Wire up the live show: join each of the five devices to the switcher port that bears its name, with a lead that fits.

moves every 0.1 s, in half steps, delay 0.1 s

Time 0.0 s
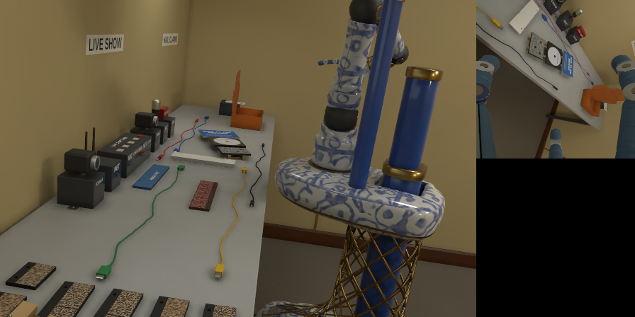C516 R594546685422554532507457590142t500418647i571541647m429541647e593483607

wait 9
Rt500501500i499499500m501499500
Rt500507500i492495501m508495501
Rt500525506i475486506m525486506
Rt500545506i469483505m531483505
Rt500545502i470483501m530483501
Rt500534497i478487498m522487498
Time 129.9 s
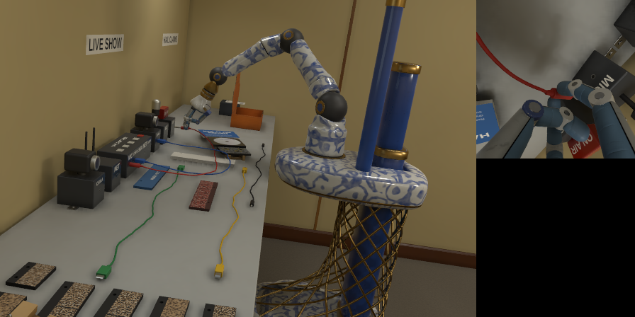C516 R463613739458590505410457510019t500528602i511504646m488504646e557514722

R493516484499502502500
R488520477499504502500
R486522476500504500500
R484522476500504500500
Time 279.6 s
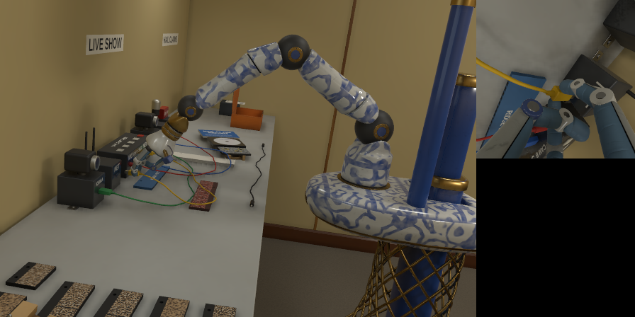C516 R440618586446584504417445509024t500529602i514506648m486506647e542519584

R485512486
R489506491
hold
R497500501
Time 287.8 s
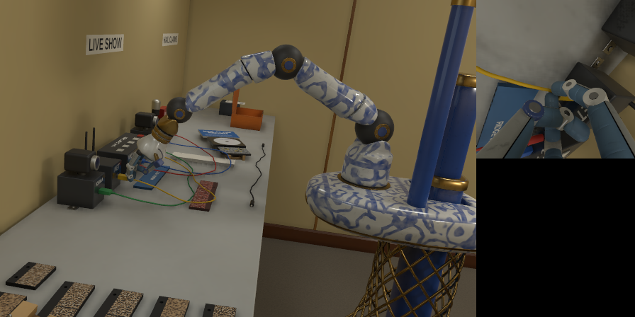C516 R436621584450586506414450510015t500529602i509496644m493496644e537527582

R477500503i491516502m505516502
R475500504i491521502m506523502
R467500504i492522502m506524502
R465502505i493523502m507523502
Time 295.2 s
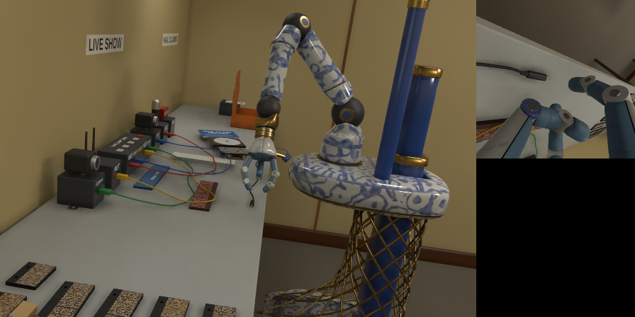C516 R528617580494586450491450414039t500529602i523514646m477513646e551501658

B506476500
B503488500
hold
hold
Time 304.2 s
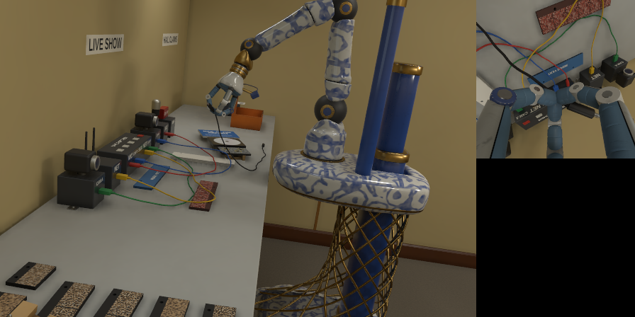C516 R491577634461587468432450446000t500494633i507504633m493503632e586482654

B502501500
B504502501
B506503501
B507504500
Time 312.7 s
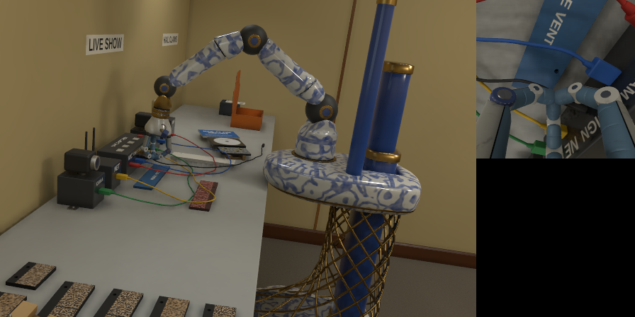C516 R442623641490600500401490514000t500493634i506503633m493501633e516515644

R499502502t500512491i486493488
R500500500t500510493i488494491m513495490
Rt500505496i494498495m507499495
Rt500502497i497499497m504501497
hold
Ri497499498
Rt500500499i499501499m502503499
Rt500492499i505504500m495506500
Rt500487500i510507500m490509500
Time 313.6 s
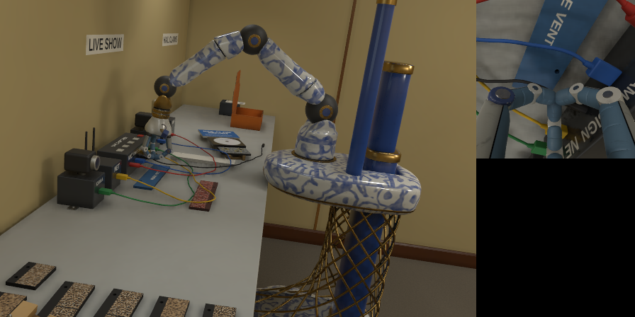C516 R442623641490600500401490514000t500492633i507504632m492503632e516515644

Rt500488500i510506501m490507501
Rt500494500m492505501
Ri503501500m497501500
hold
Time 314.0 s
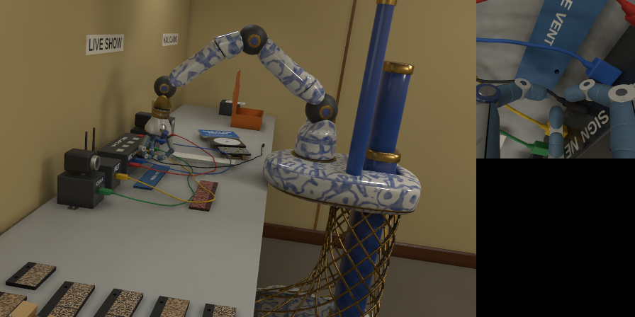C516 R442623641490600500401491514025t500479633i517510632m482511633e516515644

hold
Rt500501500m501499500
hold
Rt500501500i500499500
hold
R500498500
R506484501500502500500
R518468506500504500500
R539458525501512503500
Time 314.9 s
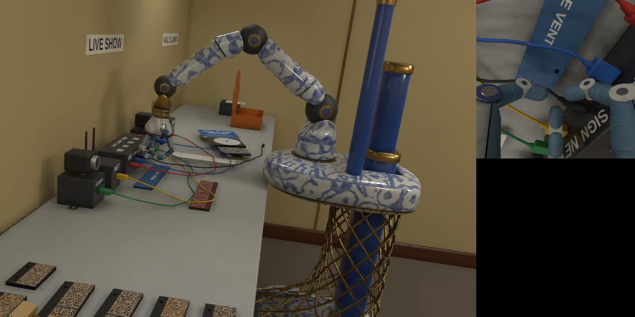C516 R443622641490600500402490515023t500480633i517509632m483510633e517514644

R558458551501520505500
R570470567502526508500
R572482575502530508500
R573492578503532506500
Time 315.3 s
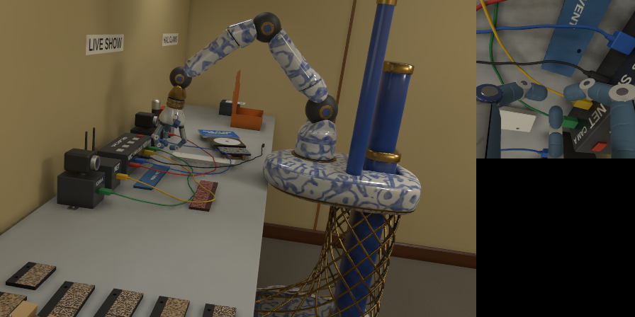C516 R456614652485599503406485530023t500480633i517509632m483510633e530500648

R572500579504532505500
R569502580506532506500
R569504580506532506500
R569504580506530506500
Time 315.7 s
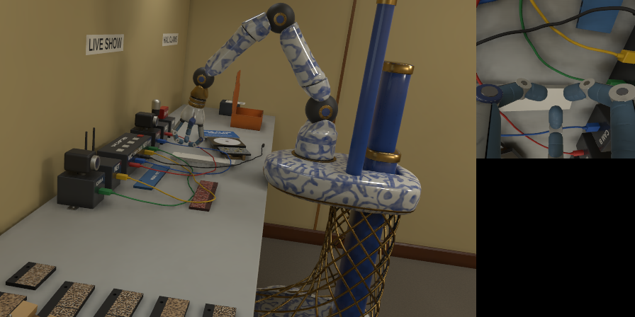C516 R469613667482598508415480548023t500480633i517509632m483510633e537495650

R569504580506530506500
R569504580506532506500
R567504579506532506500
R567502579507530504500
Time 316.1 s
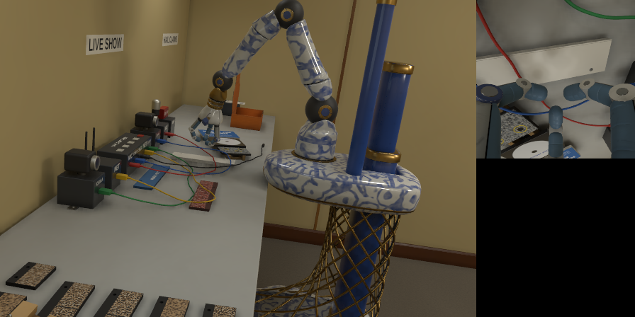C516 R485614687480596517431473568023t500480633i517509632m483510633e545490654

R569504580510530503500
R567504579510532503500
R567504579507532504500
R566504581508532502500
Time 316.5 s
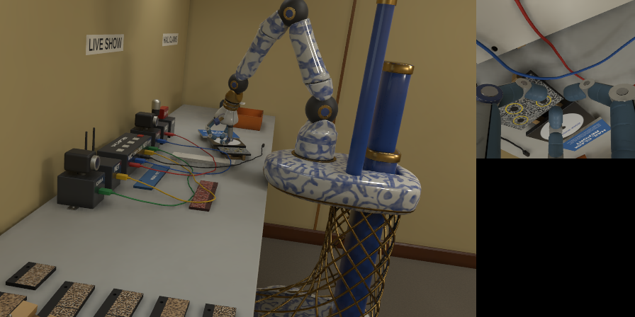C516 R500615704481595527449467580023t500480633i517509632m483510633e548489657

R568504582510532503500
R567504579510530503500
R566504581511530502500
R566504581509532501500
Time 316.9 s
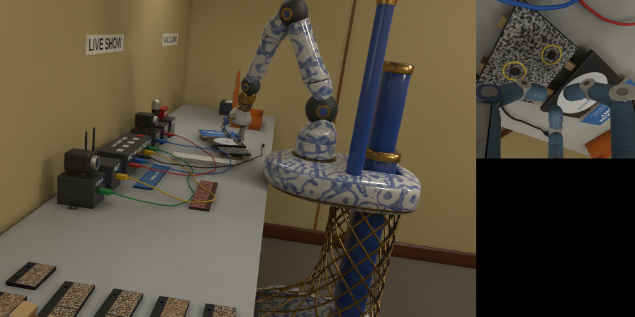C516 R515616722486592536470461587023t500480633i517509632m483510633e547490662

R566504581509532501500
R568504582509532501500
R567504579510530499500
R566504581510530499500
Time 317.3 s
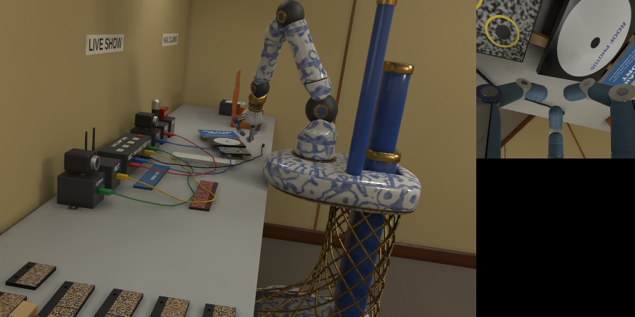C516 R528617737493590543488457589023t500480633i517509632m483510633e545492668

R565504578510530499500
R555504568509524501500
R539502548505516499500
R521502527503508499500
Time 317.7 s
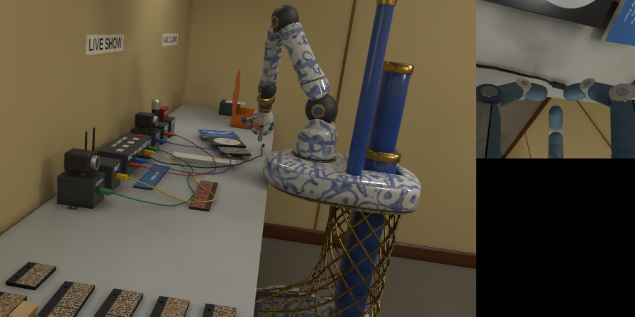C516 R542617753503587549506451587023t500480633i517509632m483510633e543495677

R508500510
hold
hold
hold
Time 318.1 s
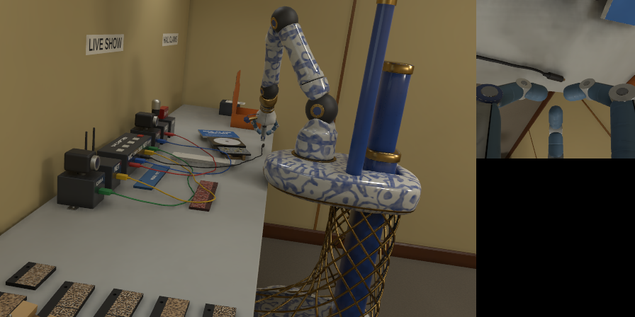C516 R545618757505587549509450586023t500480633i517509632m483510633e543496679

hold
R502508501488502500500
R502516504476502502500
R503518506467502504500
R503518506465502505500
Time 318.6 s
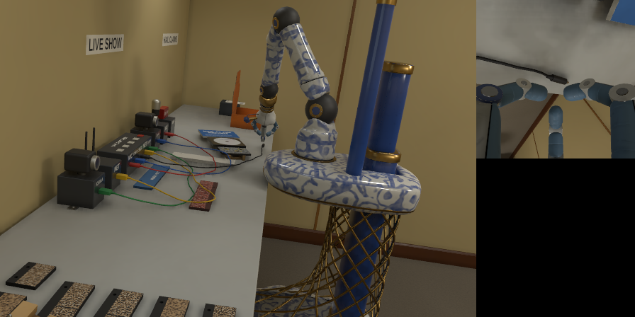C516 R545620757505592539511460591023t500480633i517509632m483510633e549496686

R501518505465502505500
R501518505465502505500
R503518506465502505500
R501520505465502505500
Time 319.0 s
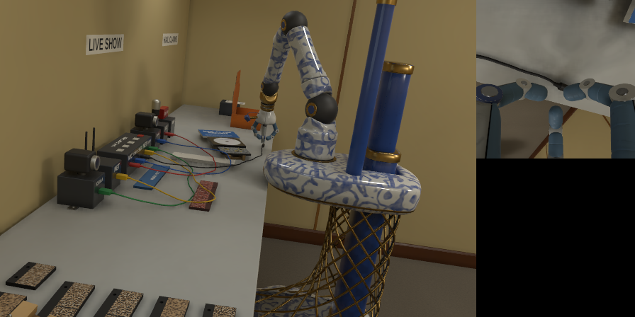C516 R546624757503598518513482598023t500480633i517509632m483510633e554499696

R502520504465502505500
R502520504465502505500
R501520503469502505500
R501518503475502504500
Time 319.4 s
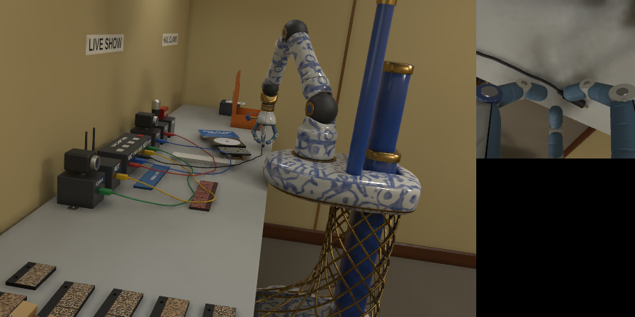C516 R546628758500600492514508599023t500480633i517509632m483510633e557507707

R502518501485502503500
R500518500495500501500
hold
R500502500
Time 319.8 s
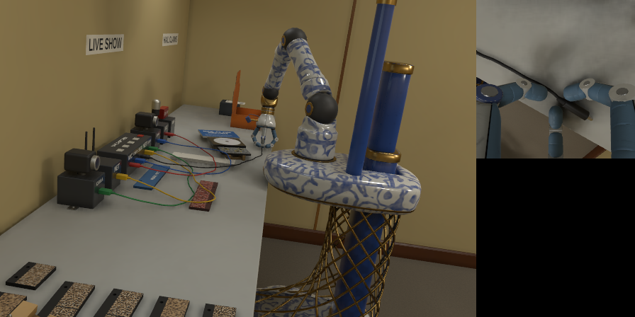C516 R546632758497598479515521597023t500480633i517509632m483510633e558513714

Ri500501501
hold
R501502498t500503500i498500501m502499501
R501502494t500505500i496498501m504498501
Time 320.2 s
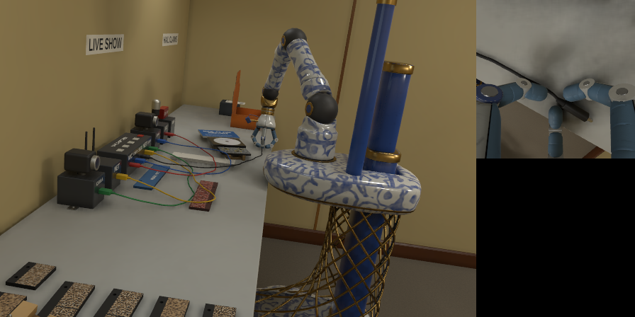C516 R546632758497598480515520597023t500480633i517509632m483510632e558513714

R503504488t500505500m504498500
Rt500504500i496498500m504497500
Rt500504500i496498500m504497500
Rt500504500i496498501
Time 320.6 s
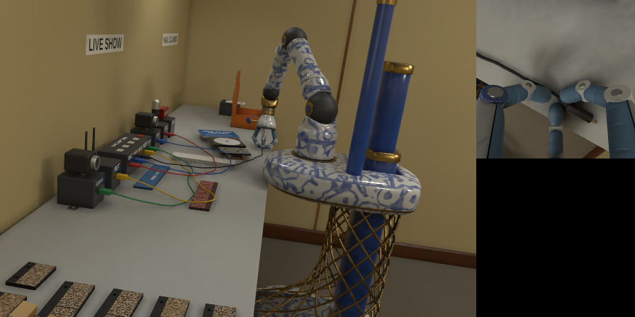C516 R546632756497598480515520597012t500486633i512507632m488507632e558512713

Rt500504500i496498501m504498501
Rt500505500i496498500m504498500
Rt500500499i496497500m500501500
Rt500501499i499499499m502500499
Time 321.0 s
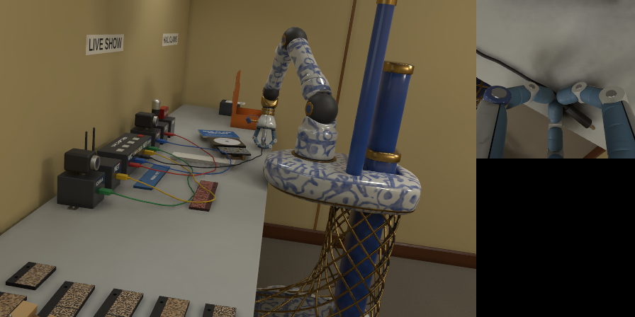C516 R546632756497598480515520597005t500489633i509506633m491505633e558512713

Rt500513490i484490486m516491486
Rt500523481i474485470m527485470
R500500500t500527474i470482459m530484460
R499490497t500523477i470483460m530485462
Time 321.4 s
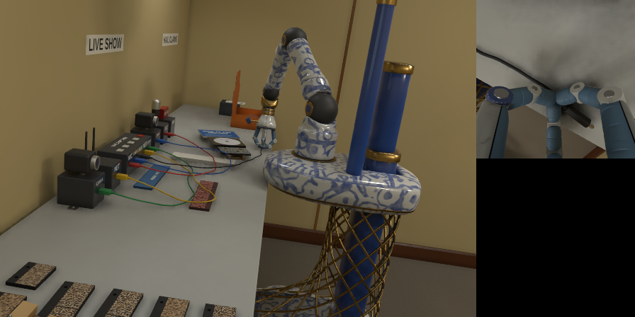C516 R546632756497598480515520597000t500493631i507504632m493501631e558512713

R501478498t500523477m530485462
R500464500i469483460m531485462
R499458502t500521480i472484466m529486468
R500474500t500518484i474486472m526488474
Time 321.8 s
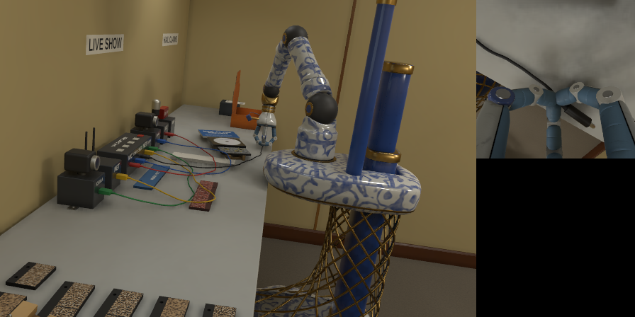C516 R546627756497598480515520597000t500494631i507504632m493501631e559509710

R500490500t500516487i477487478m523490479
Rt500513490i481489483m519492484
Rt500512490i481490483m519492484
hold
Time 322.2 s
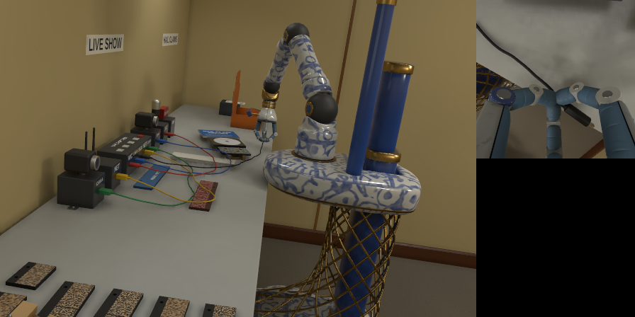C516 R546624756497598480515520597000t500494632i507504633m493501632e559508710

R508498498t500513489i480489482m520491483
R535488495507502500500i480489481m521491482
R564472487513504498500t500514488i479489480
R574454469517506499500t500515487i479488479m522490480
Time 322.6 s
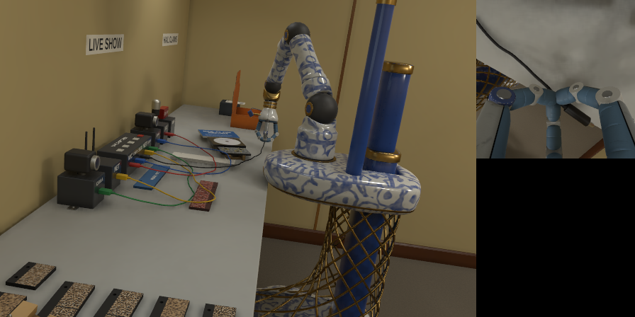C516 R549624756498598482515519597000t500494632i507503633m493501632e560506708

R566442455520506498500i478488478
R551432442521506496500t500517485i476487475m524489477
R534430434519506495500t500519482i474485471m527488472
R519436437515504495500t500521480i472484466m529486468
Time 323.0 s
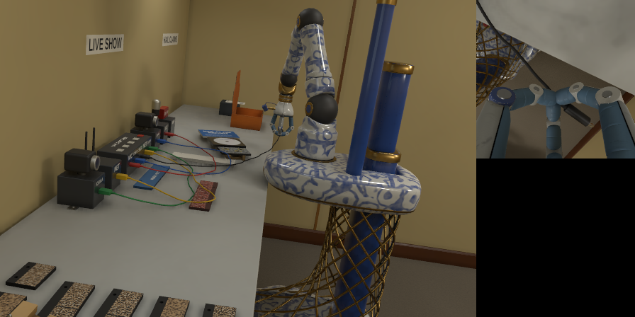C516 R563612747498600496520504598000t500494632i507503633m493501632e568492692

R509450450511504497500t500523477i470483461m531485463
R503472472t500525473i468482456m532484458
R501492491501500498500
Rt500525474
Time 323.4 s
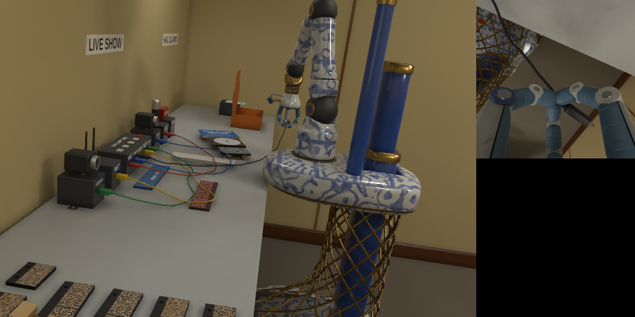C516 R566602737500600506523494597000t500494632i507503633m493501632e574485674

R499500502498500499500
Rt500522478i470483463m530485465
Rt500520481i473485469m528487471
R498496499t500517485i476487475m525489477
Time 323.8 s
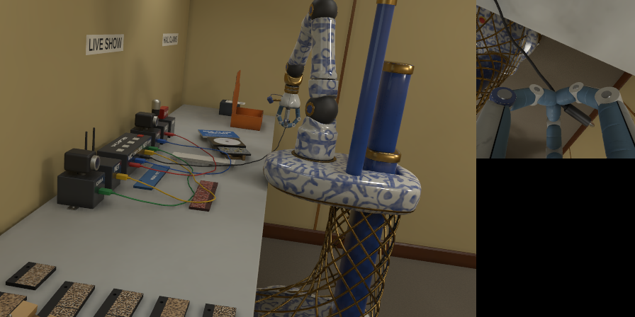C516 R566602737501600505523495597000t500494632i507503633m493501632e574485674

R498478496501498498500t500514488i480489481m521491482
R496456491503494499500t500513489i481489482m520491483
R489432479509486501500
R481416465513478498500
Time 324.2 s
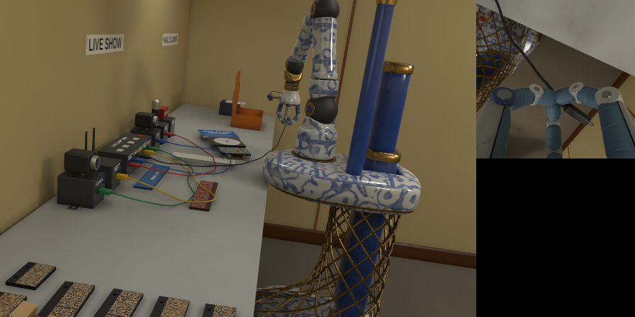C516 R565595736501600507519493598000t500494633i507503634m493501633e578483665

R475412452513474498500t500516486i477488477m523490478
R469416449513472498500t500518483i475486472m526488474
R461422452514472499500t500521480i472485467m528487469
R449428456513474501500t500523477i470483463m530486464e539510430
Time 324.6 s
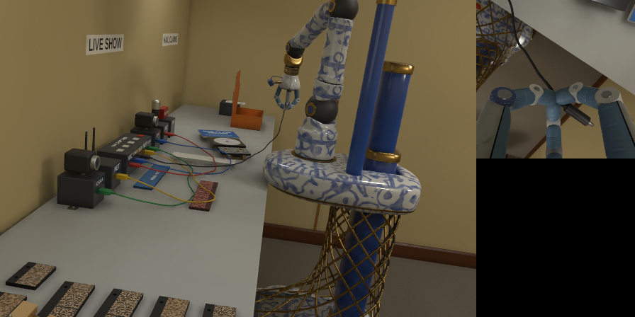C516 R560579728500599516503484599000t500494633i507503633m493501632e588482649

R435438461512474503500t500525474i469482457m532485459
R423446466512474503500t500525473i468482455m533484457
R415454471512472503500
R409462477514472504500
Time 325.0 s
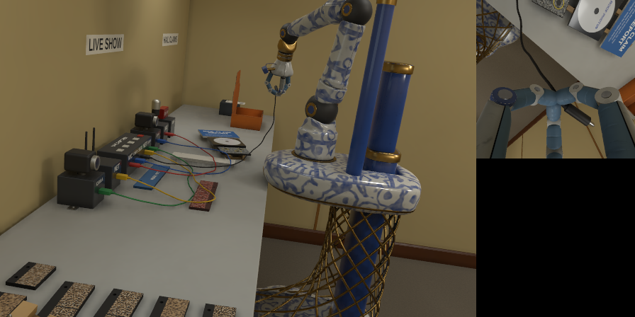C516 R545564718495596528482472594000t500495633i507504633m493501632e595484638

R405470481513472505500
R402474484512474507500
R403478487512474507500
R402478489514472508500
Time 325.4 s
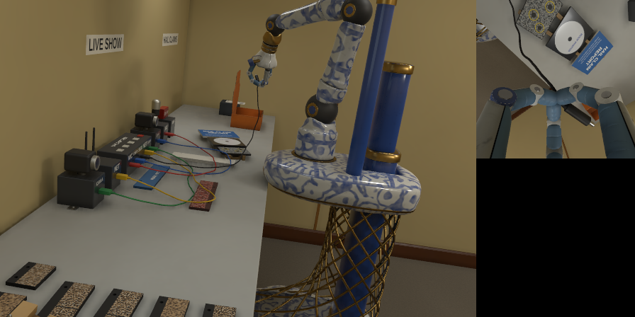C516 R527558715487593534467463587000t500495633i507504633m493501632e594483640

R402478489514472508500
R407480489511474509500
R424486490508480507500
R447490495506488506500
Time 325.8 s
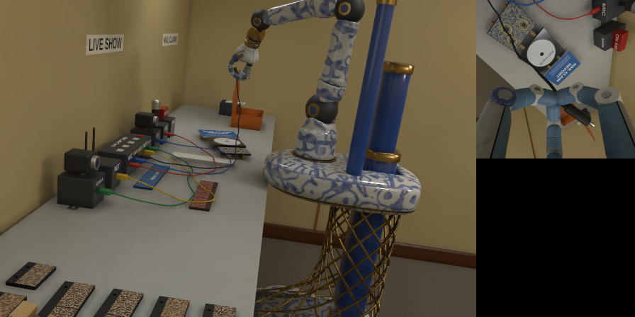C516 R504553712474588539452453574000t500495633i507504633m493501632e588482646

R474494496502494504500t500524475i469482459m532484461
Rt500521479i471484465m530486467
R500500500501498503500t500519483i474485472m527487473
Rt500516486i478487478m523489479
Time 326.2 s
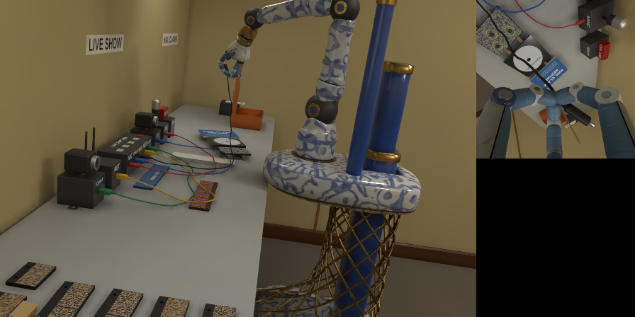C516 R499552712471587540450451571000t500495633i507504633m493501633e587482647

Rt500513489i480489482m521491483
Rt500514488i480489481
hold
Rm521491482
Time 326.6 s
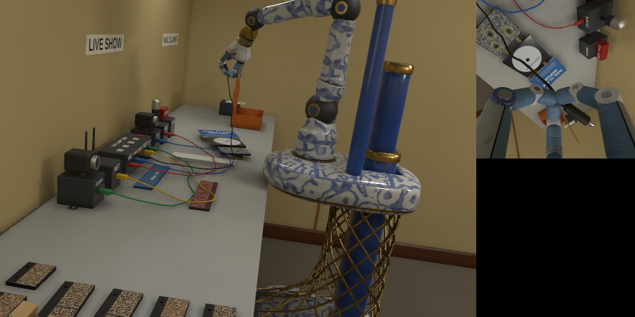C516 R499552712470587540450450571000t500494633i507503634m493501633e587482647

B500499500
B501498500
B501496500
B501494500
B500493500
